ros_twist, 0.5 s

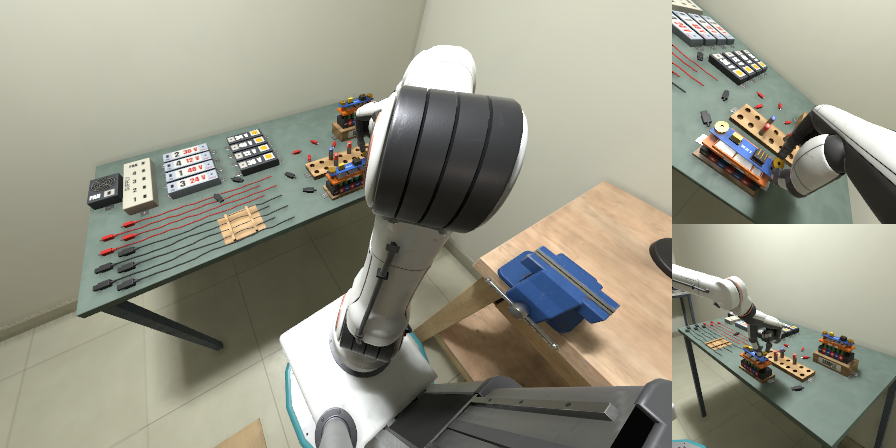R 493 -317 134, 3 -1 -100, 100 1 3, 9, tips 21 44 177, 22 84 178, 9 64 89, -14 61 80, -31 59 72. Base. Camera 3 116 589, 50 -32 -80, -54 -84 0

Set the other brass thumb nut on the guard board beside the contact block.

twist: {linear: {x: 0.000, y: -0.001, z: -0.015}, angular: {x: 0.02, y: 0.03, z: 0.02}}
gripper: {position: 0.000}
thumb: {thumb_x: 0.000, thumb_y: 0.000, thumb_z: 0.000}
index: {index_x: 0.000, index_y: 0.000, index_z: 0.000}
middle: {middle_x: 0.000, middle_y: 0.000, middle_z: 0.000}
ring: {ring_x: 0.000, ring_y: 0.000, ring_z: 0.000}
little: {little_x: 0.000, little_y: 0.000, little_z: 0.000}
cmd_vel: {linear: {x: 0.000, y: 0.000}, angular: {z: 0.000}}
